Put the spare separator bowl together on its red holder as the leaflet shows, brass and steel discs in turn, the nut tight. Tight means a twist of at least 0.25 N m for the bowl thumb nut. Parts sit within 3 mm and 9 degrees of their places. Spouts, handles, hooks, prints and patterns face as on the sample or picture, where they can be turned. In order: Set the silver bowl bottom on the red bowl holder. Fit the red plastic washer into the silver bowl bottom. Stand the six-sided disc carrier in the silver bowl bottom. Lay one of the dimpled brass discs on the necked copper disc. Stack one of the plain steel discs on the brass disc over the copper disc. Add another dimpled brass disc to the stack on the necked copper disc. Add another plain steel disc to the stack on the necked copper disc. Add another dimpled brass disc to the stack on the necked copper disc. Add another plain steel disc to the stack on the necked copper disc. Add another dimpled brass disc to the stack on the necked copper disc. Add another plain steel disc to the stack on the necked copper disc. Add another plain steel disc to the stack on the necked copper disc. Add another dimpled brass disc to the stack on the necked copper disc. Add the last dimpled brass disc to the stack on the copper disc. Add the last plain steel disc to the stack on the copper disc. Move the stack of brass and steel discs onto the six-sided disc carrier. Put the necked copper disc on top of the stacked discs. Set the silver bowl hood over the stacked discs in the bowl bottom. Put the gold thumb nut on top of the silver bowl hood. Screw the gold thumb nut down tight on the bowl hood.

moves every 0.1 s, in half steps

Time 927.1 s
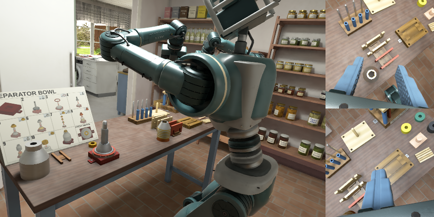C517 R554533557481582553594500534000e634511546 L514533508502583556600500496056e459510430

R503496503 L507628499502560499500
R500500500 L506630498500560500500
L505628496500560500500
L503628497499560498500
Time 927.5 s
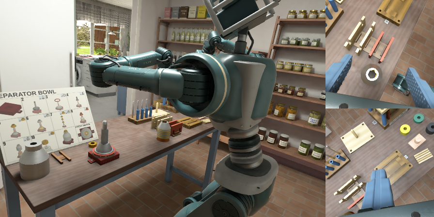C517 R555532557481582554594500534000e634511546 L515560508526582551589500454084e454532424

L505628496499560498500
L502614496500554500500
L502598496501546502500
L500570497503534500500
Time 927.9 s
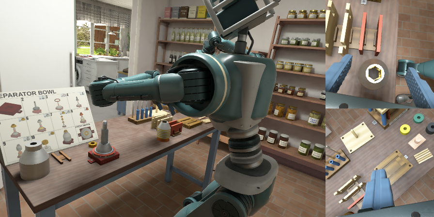C517 R555532557481582554594500534000e634511546 L515585507544582537565499424084e455547422

L500544497500520500500
L500518500500508500500
hold
hold
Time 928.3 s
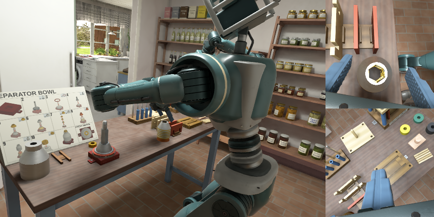C517 R555532557481582554594500534000e634511546 L515591507547582533558500418084e456550422

hold
hold
L499512498500502500497
L499528498
L499548498
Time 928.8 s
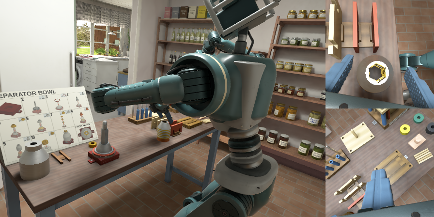C517 R555532557481582554594500534000e634511546 L515594507547582533557500418081e457551422

L497560500
L499564498
L500564500
L500560500
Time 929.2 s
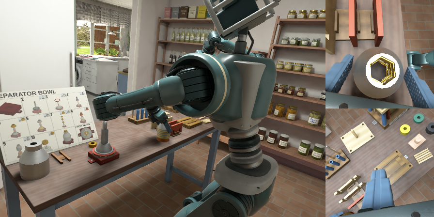C517 R555532557481582554594500534000e634511546 L515608507547582532557500418081e459557421

L500554500
L502542499
L500528500
hold
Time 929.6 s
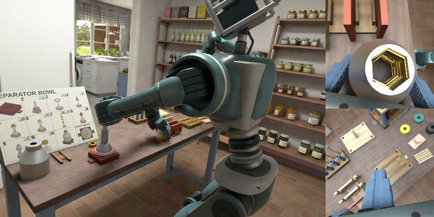C517 R555532557481582554594500534000e634511546 L515616507547582532557500418081e461562420

L500504500
hold
L500500500500500500483
hold
hold
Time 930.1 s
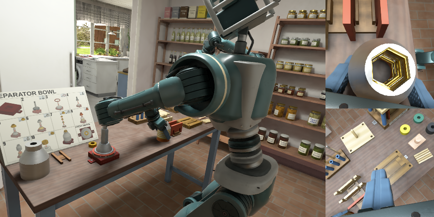C517 R555532557481582554594500534000e634511546 L515616507547582533557500418069e461562420

hold
hold
L500500500500500500494
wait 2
L500488500
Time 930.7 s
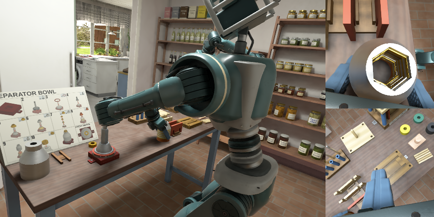C517 R555532557481582554594500534000e634511546 L515616507547582532557500418069e461562420

L497472500
L490446498
L478426492e476458487
L445428475
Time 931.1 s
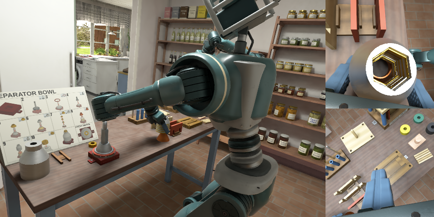C517 R555532558481582554594500534000e634511546 L512606506547582532557500418069e458557419

L413440458500498500500
L392450449
L392454449500498500500
L392452449
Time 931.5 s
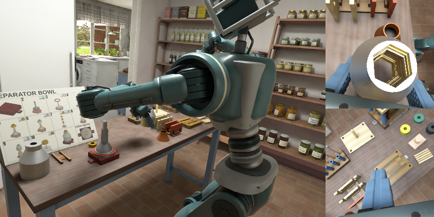C517 R555532557481582554594500534000e634511546 L490596495546582533558500419069e452550405

L392452449500498500500
L392454449
L389454449
L389452449502498499500
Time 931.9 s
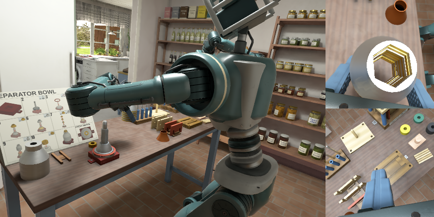C517 R555532557481582554594500534000e634511546 L468587485546582533559500419069e449545393

L389452449
L391452448500498500500
L395454450
L405456455500498500500
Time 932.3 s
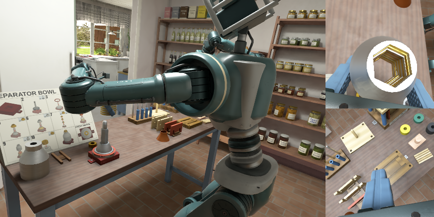C517 R555532557481582554594500534000e634511546 L446579474546582534559500420069e448540386

L418462462
L444472474
L463480484
L484488493
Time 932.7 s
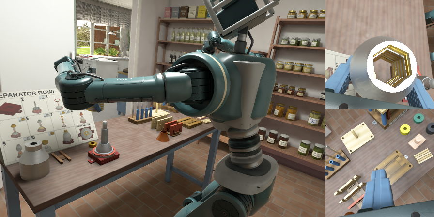C517 R555532557481582554594500534000e634511546 L435575469546582534560500420069e448538386

hold
hold
hold
L508494488
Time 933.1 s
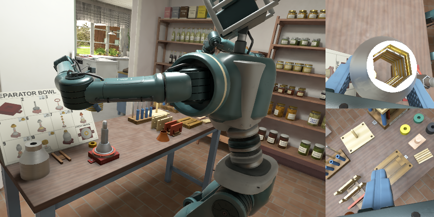C517 R555532557481582554594500534000e634511546 L435575469545582534560500420069e448538386

L518496477
L527496461
L537496453e509494440
L542496447500502497500e513490434
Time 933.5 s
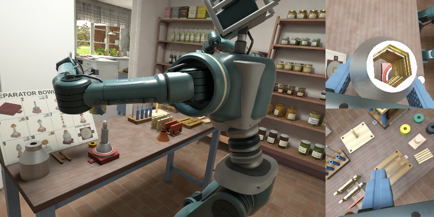C517 R555533557481582554594500534000e634511546 L441575461545582534560500420069e449538377

L542496447
L540498448
L538498452
L530496461
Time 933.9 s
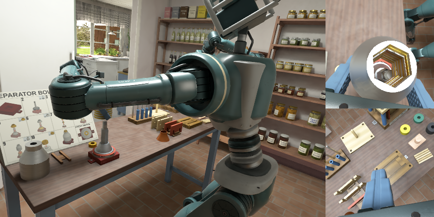C517 R555532557481582554594500534000e634511546 L450576451546582534559500419069e453536364

L521496472502502499500
L513504481
L510512487
L505524493
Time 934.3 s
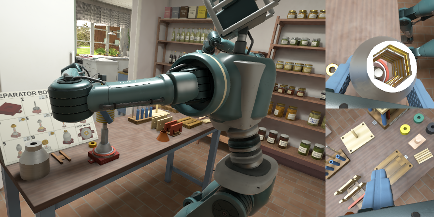C517 R555532557481582554594500534000e634511546 L452578447547582534559500419069e455536359

L503534497
L500534500
L499528498
L499520498
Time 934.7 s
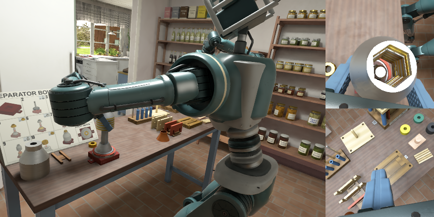C517 R555532557481582554594500534000e634511546 L452586447547582534559500419069e455538359

L502518499
L500518500
L500518500
L500518500
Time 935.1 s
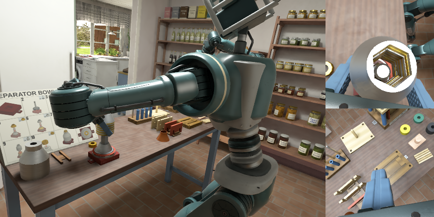C517 R555532557481582554594500534000e634511546 L452591447547582534559500419069e455540359

L500516500
L500516500
L500516497
L500516497
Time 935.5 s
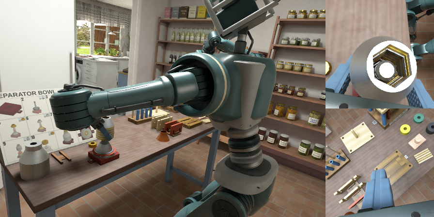C517 R555532557481582554594500534000e634511546 L452596447547582534559500419069e455541360

L502518499
L502518499
L502518499
L502518499
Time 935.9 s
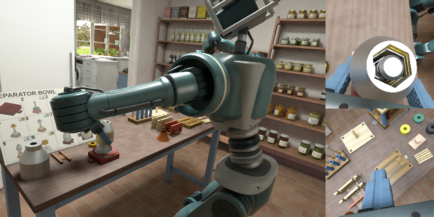C517 R555532557481582554594500534000e634511546 L452601447547582534559500419069e455543360

L503518500
L503516500
L503518500
L503518500
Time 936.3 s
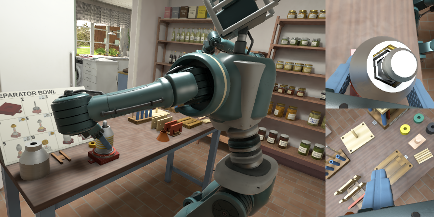C517 R555532557481582554594500534000e634511546 L452606447547582534559500419069e455544361

L503516500
L503512500
L503508500
L503502500
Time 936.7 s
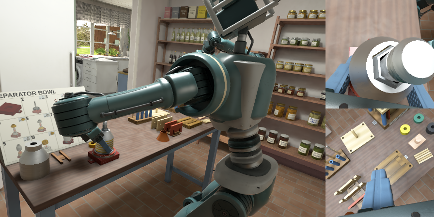C517 R555532557481582554594500534000e634511546 L452609447547582534559500419069e456546362

hold
hold
L500494500
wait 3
L500500500500500500510
hold
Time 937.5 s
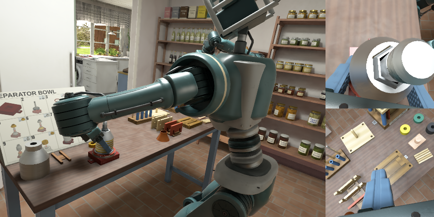C517 R555532557481582554594500534000e634511546 L452609447546582534559500419074e455546362

hold
hold
hold
hold
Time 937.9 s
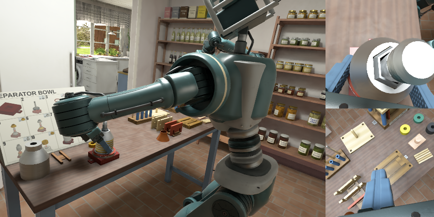C517 R555532557481582554594500534000e634511546 L452609447547582534559500419079e456546362

L497490497
L492476491
L481454484
L472434479499500498481
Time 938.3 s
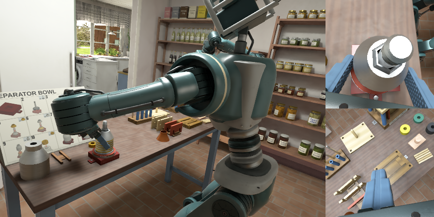C517 R555532557481582554594500534000e634511546 L449602445547582534559500419079e456544360

L470418480
L478406487
L498392501
L521390522
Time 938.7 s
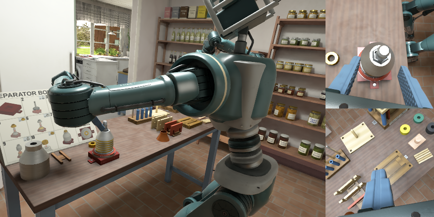C517 R555532557481582554594500534000e634511546 L447581443547582534559500419060e456538358

L552426550
L577474573500498500500
L591514586e482512550
L592532585
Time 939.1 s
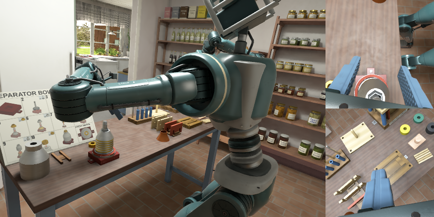C517 R555532557481582554594500534000e634511546 L463577458547582534559499420060e453538365

L592540585
L592542585501498502500
L592542587
L591542586
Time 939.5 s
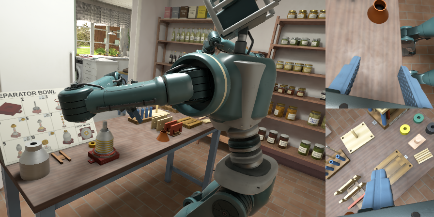C517 R555532557481582554594500534000e634511546 L482586476546582534560500420060e450544381

L591542586502498499500e500528594
L591542586
L589540584
L588540583501498502500
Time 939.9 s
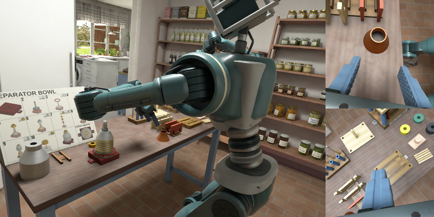C517 R555532557481582554594500534000e634511546 L501595494546582534561499420060e451551402

L580536576
L570532564
L549524545500498500500
L529516528
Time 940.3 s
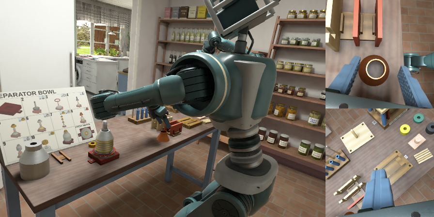C517 R555532557481582554594500534000e634511546 L514601506545582535562499421060e457556419

L512506514
hold
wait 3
L497500500
hold
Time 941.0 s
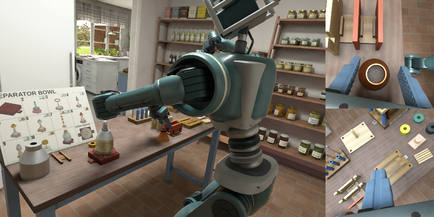C517 R555532557481582554594500534000e634511546 L515601507545582535562500421060e458556420

hold
hold
L500510500500500500490
L499522498
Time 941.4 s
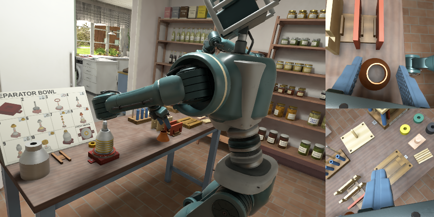C517 R555532557481582554594500534000e634511546 L515603507545582535562500421050e458557420

L499536498
L499542498
L500536500
L500524500
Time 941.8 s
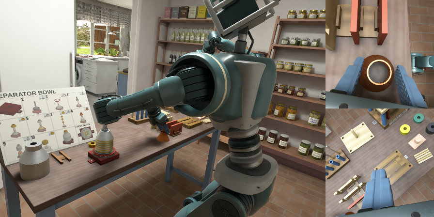C517 R555532557481582554594500534000e634511546 L515610507545582535562500421050e460560419

L502512499
hold
hold
L498500501500500500481
hold
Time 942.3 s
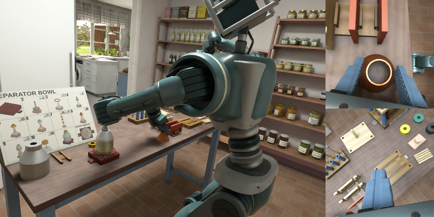C517 R555532557481582554594500534000e634511546 L515611507545582535562500421049e460561419

hold
hold
hold
hold
L500498500503500500494
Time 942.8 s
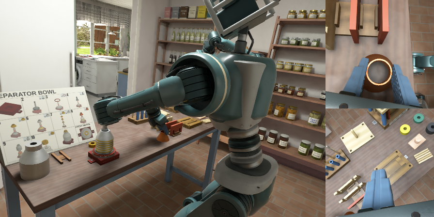C517 R555532557481582554594500534000e634511546 L515611507545582535562500421036e460561419

hold
L500500500500500500500
hold
hold
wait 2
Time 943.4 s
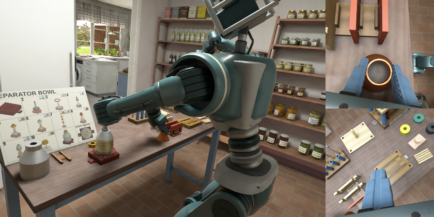C517 R555532557481582554594500534000e634511546 L515611507545582536562500421036e460561419

L500486500
L496470495
L477452485
L457440471
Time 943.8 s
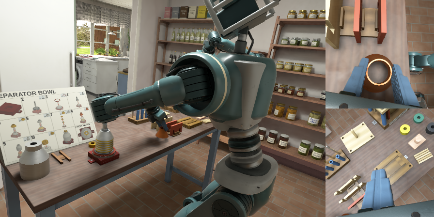C517 R555532557481582554594500534000e634511546 L512604505545582536562500421036e458558418

L432438453
L413442440
L402446433
L401446432
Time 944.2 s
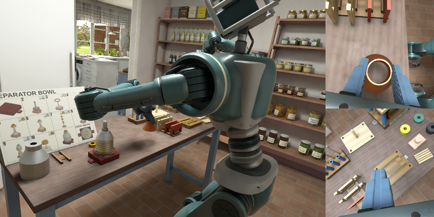C517 R555532557481582554594500534000e634511546 L493592493545582536562501421036e451551402

L402446433
L402446433
L399446433
L401446435
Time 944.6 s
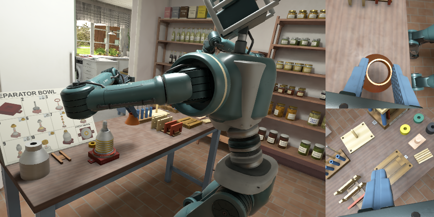C517 R555532557481582554594500534000e634511546 L473580478545582536562501421036e449544386

L401444435e501464442
L402446433e501462452
L401450432
L401458432497500500500
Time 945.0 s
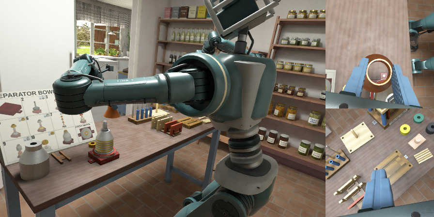C517 R555532557481582554594500534000e634511546 L452569464545582536562501421036e449537375

L409472438
L419484448
L442494462
L464498476
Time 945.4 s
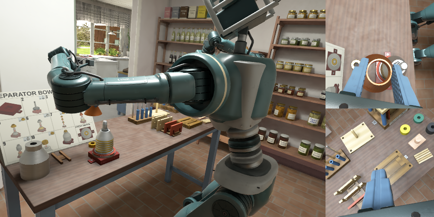C517 R555532557481582554594500534000e634511546 L437566454546582535561500421036e450535371

L484502490
hold
L500500500
hold
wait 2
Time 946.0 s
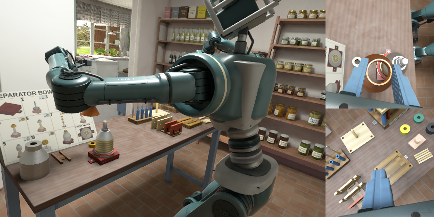C517 R555532557481582554594500534000e634511546 L436566453545582535562500421036e450535371

L510500497
L525502492
L540502485
L550502482502500499500
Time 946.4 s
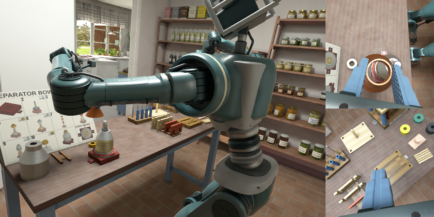C517 R555532557481582554594500534000e634511546 L442566451545582535562500421036e451535368

L551502480
L546500483
L534500487
L524502491
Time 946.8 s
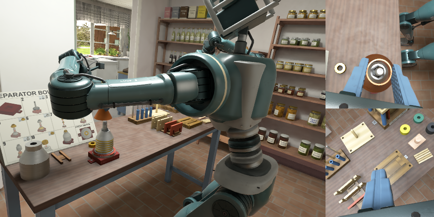C517 R555532557481582554594500534000e634511546 L450567448545582536562500421036e454535360

L516514494
L509526498
L503536497
L500540500
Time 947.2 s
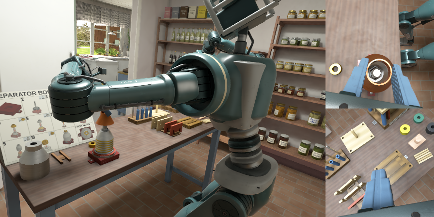C517 R555532557481582554594500534000e634511546 L452573447545582536562500421036e455536359

L500540500501500502500
L500536500
L500530497
L500524500
